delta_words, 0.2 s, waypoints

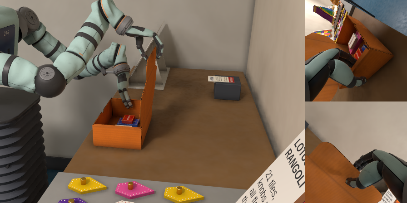R 4 280 1062, 31 95 -4, 94 -31 -13, 24, tips 13 21 104, 18 57 105, 4 58 105. L -81 498 1189, 34 94 1, -4 1 100, 28, tips 13 -20 104, 18 -60 105, 3 -61 105. Base. Camera 556, 1 38 92, 100 -2 0

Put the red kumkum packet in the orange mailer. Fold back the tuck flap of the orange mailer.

R right 0 close 13t500506500i500492500m500492500 L down 11 ccw 1 close 2t500498500i500503501m500503501 B500500500
